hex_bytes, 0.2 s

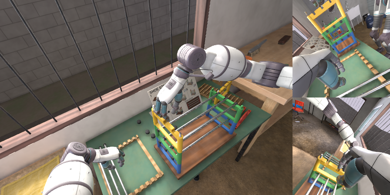R 35 508 444, -4 100 -2, -86 -4 -51, 23, tips 21 36 153, 34 79 154, 9 80 154. L -262 779 352, 3 100 2, -84 4 -54, 18, tips 21 -38 153, 33 -77 155, 9 -77 155. Base. Camera 918, -9 67 74, 99 13 0

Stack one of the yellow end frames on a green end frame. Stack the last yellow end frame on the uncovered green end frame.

76C5CB80D810805876DA07F88078018007EB8038007DB80076D8A29E28037F582FD84800800800800800800800800800800800800
